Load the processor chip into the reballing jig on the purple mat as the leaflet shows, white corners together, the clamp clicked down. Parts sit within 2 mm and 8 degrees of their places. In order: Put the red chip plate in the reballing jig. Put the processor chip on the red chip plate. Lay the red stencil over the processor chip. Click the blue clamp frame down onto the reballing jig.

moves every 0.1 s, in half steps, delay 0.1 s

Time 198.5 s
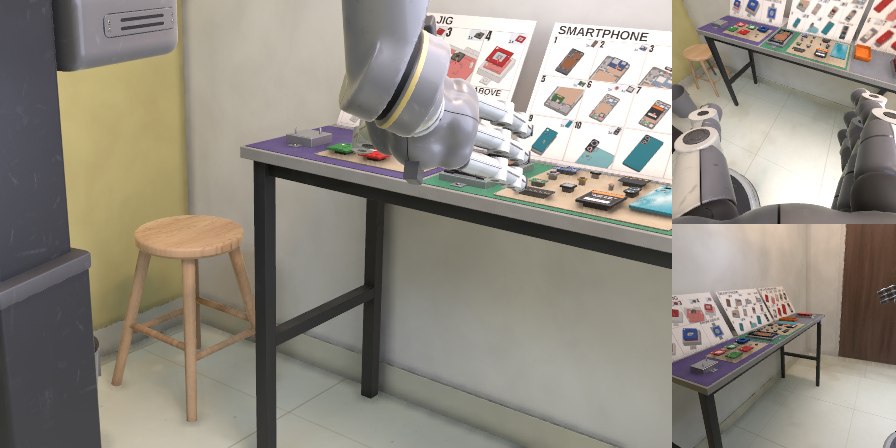C518 R530562500526542587596499472152t500408676i530590678m500590678r470590678e493436443

hold
B503500500
B511500500
B522500500
B533500500
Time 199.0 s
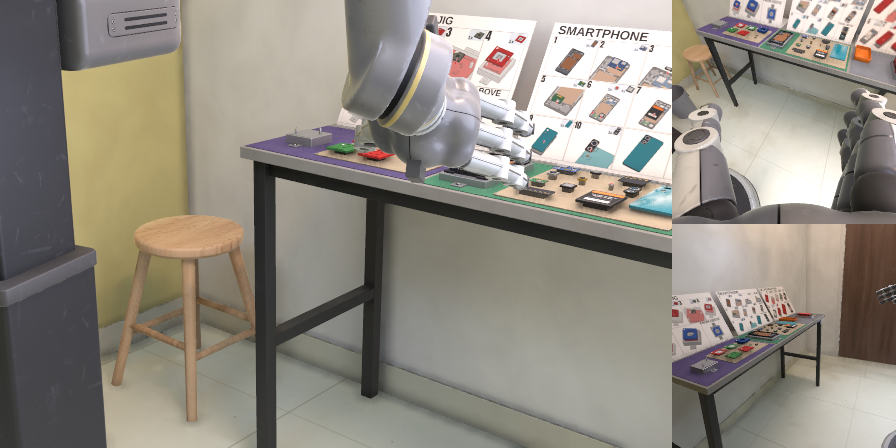C518 R532562504526542587596499472152t500408676i530590678m500590678r470590678e495436448

B542500500
B550500500
B556500500
B561500500
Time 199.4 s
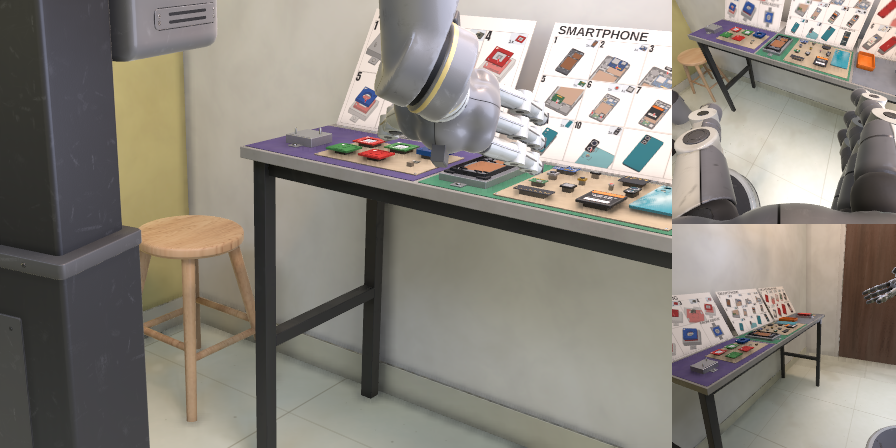C518 R541562524526542587596499472152t500408676i530590678m500590678r470590678e505436467

B564500501
B565500501
B565500500
B562500500
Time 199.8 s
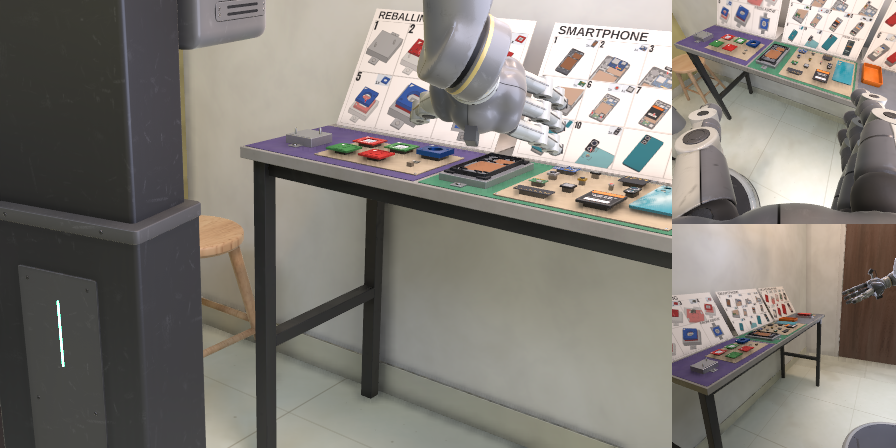C518 R554562550525542587596499472152t500408676i530590678m500590678r470590678e517436494

B557500500
B550500500
B542500500
B533500500
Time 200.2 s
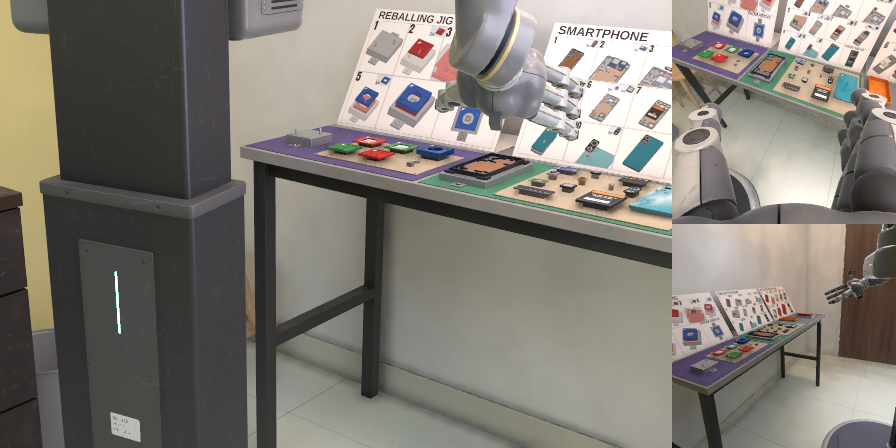C518 R563562571525542587596499472152t500408676i530590678m500590678r470590678e526436514

B523500500
B512500500
hold
hold
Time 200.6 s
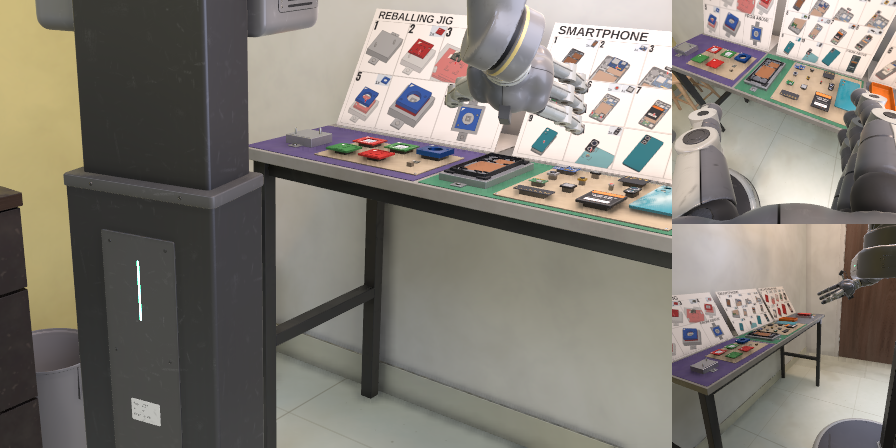C518 R566562577525542587596499472152t500408676i530590678m500590678r470590678e529436520

hold
hold
hold
Ri500506497r500506497
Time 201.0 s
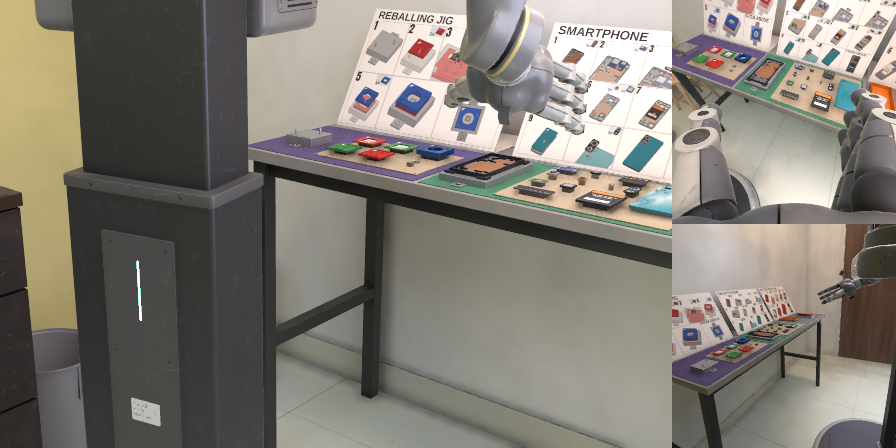C518 R566562576525542587596499472152t500408676i530590678m500590678r470590678e529436520

Ri500517492r500517492
Ri500524487r500524487
Ri500526483r500526483
Ri500518486r500518486
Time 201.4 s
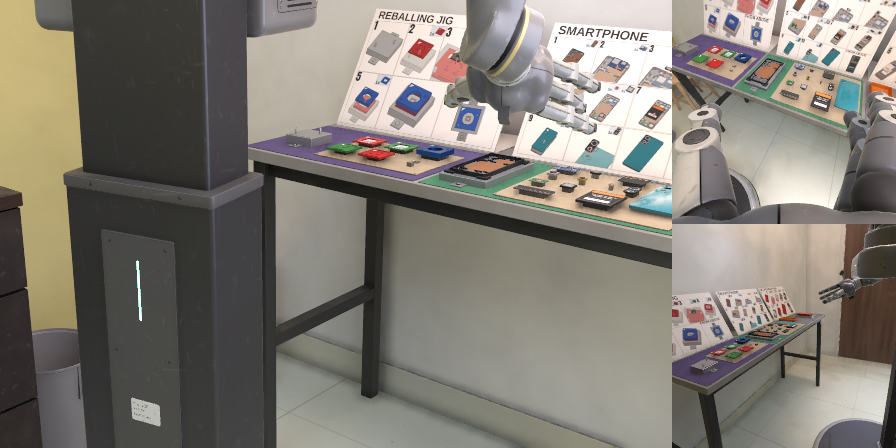C518 R566562576525542587596499472152t500407676i530614666m500590678r470614666e529436520

Ri500511491r500511491
hold
hold
R494504518498492497500t500504500m500496500e513498520
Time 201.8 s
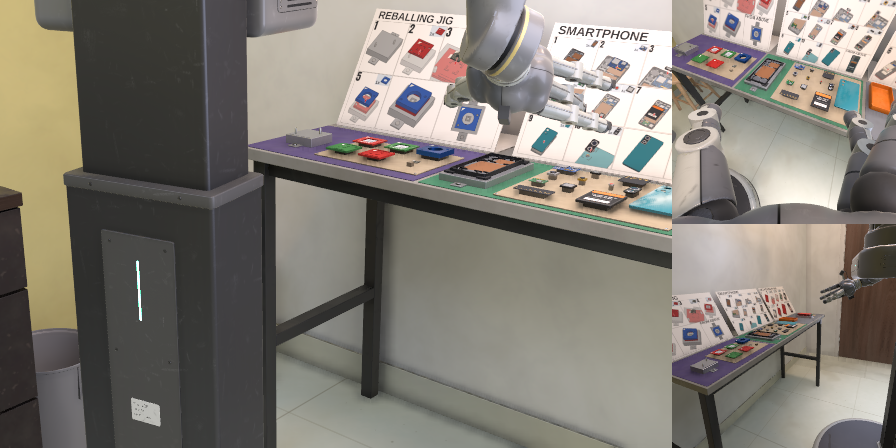C518 R566562576525542587596499472152t500407676i530625656m500590678r470625656e529436520

R486506537495484494500t500512500m500488500e525496541
R481510553491476492500t500511500m500489500e524496547
R477512564489470489500t500510499m500490499e520494545
R472514571488466484500t500508499m500490499
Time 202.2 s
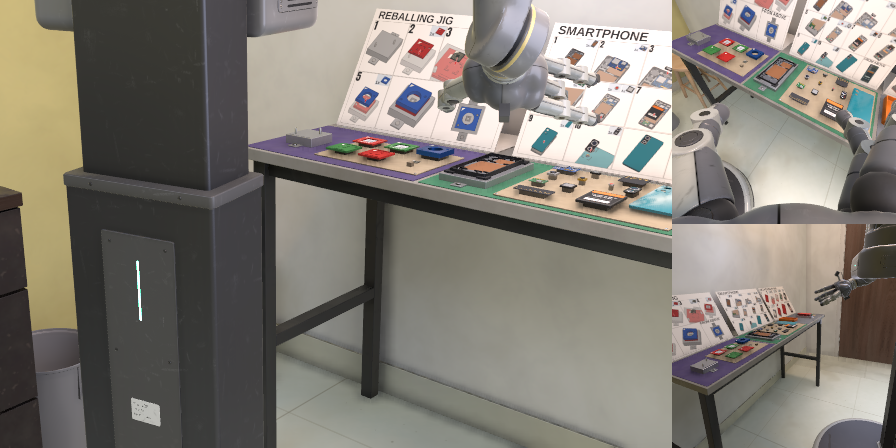C518 R562564587513546588599492490134t500420676i530625656m500577678r470625656e534435529

R470514575486464483500t500507500m500489500
R468514576486462483500t500507500m500488500
R468514576486460483500t500507500m500488500e511490547
R468514573485460481500t500507500m500488500
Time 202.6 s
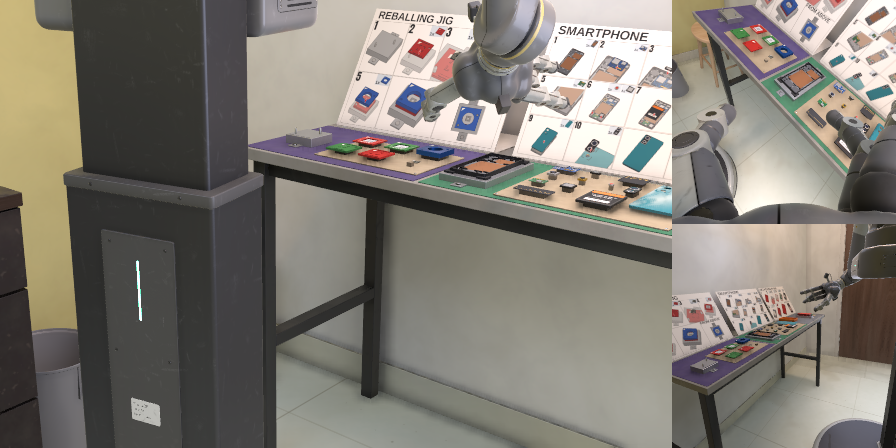C518 R554568604495554584596478520110t500428676i530625656m500562678r470625656e538434540

R472514571485460481500t500508499m500488500
R472514571485460481500t500508500m500488500
R472514571486460478500t500509500m500488495
R473514569487458477500t500509500m500488489
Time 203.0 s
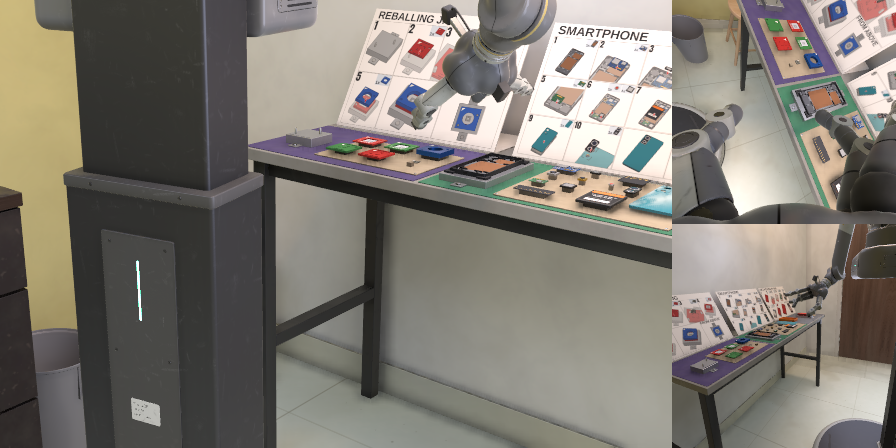C518 R548572620479565573580468551086t500437676i530625656m500547677r470625656e540432554

R476514567487458477500t500510500m500494493
R476514567486458476500t500510500m500496493
R478514566486458476500t500510499m500496493
R481514566487458474500t500511492
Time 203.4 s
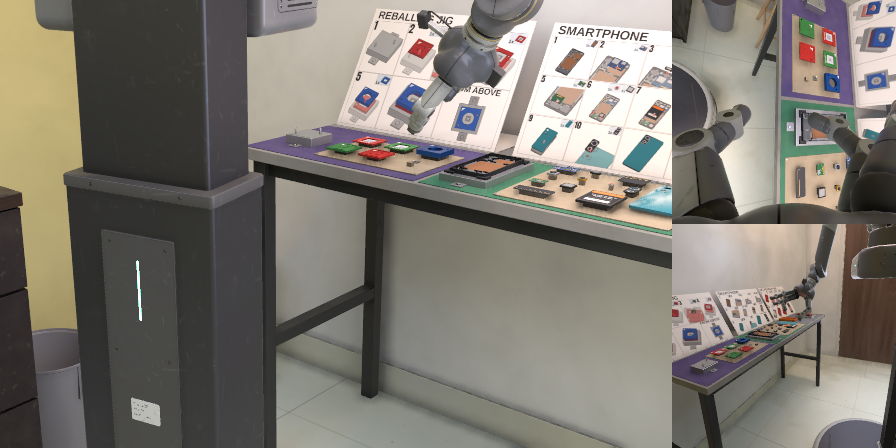C518 R542575634470576558552462576066t500448676i530625656m500537666r470625656e539429571

R481516566487458474500t500512487
R481516566487458474500t500511490i500499501m500498499r500499501
R481516566490458475500t500509499i500496504m500489496r500496504
R483516566492458473500t500500499i500499500m500501500r500499500
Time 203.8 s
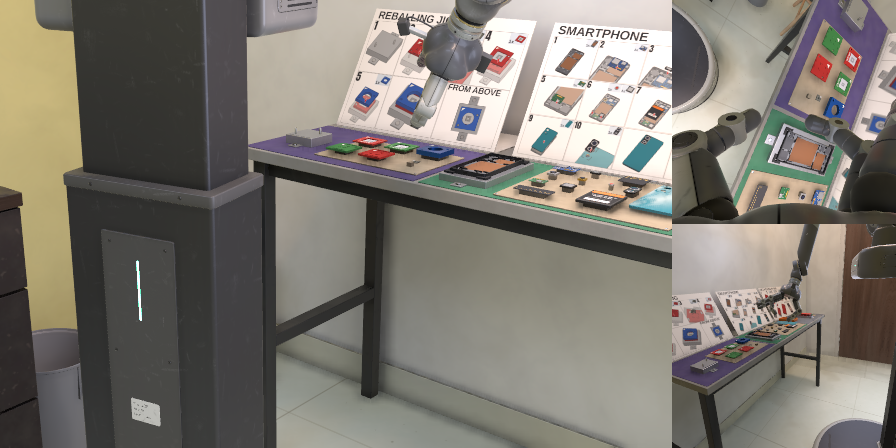C518 R538579649470586541517462591046t500462665i530624658m500532662r470624658e534429590

R485518565492458473500t500501496m500501500
R483518566492458473500t500498495i500502498m500506502r500502498
R482520568492458473500
R481522566493458472500t500498499
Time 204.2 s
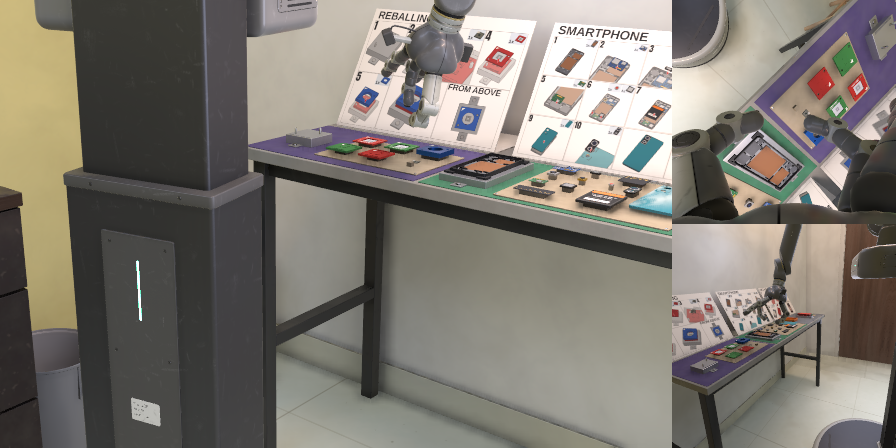C518 R534584663476593526479468592049t500463661i530625657m500535662r470625657e526430609

R481522566493458472500
R478522566493458472500
R475524565496458472500
R473526562497458474500
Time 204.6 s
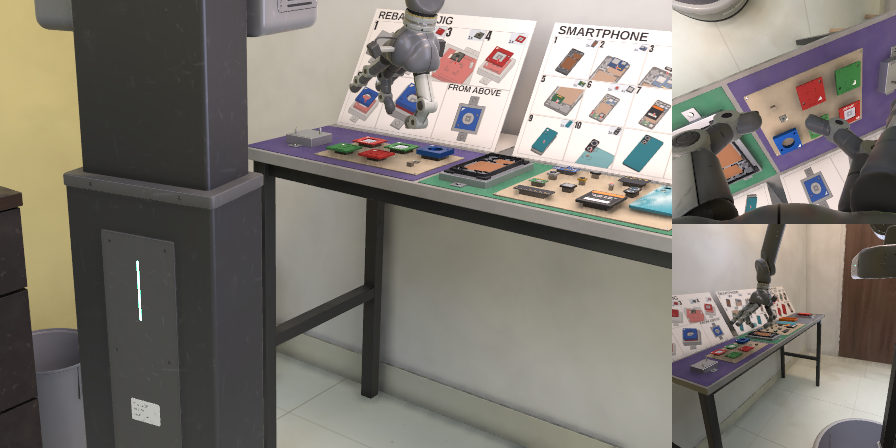C518 R530589678489598517444480580051t500462660i530625657m500536663r470625657e514434627

R473526559496460475500
R472526552497462477500
R475524545498466478500
R481520530499476483500
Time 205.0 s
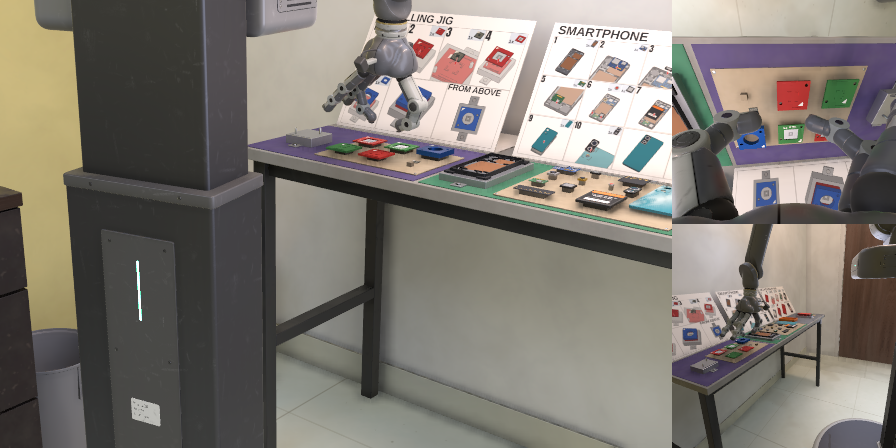C518 R524595689501599513421493560051t500462660i530625657m500536663r470625657e500439640

R488512520500484490500
R493506508501492494500
R498502501
R500500500500500500500
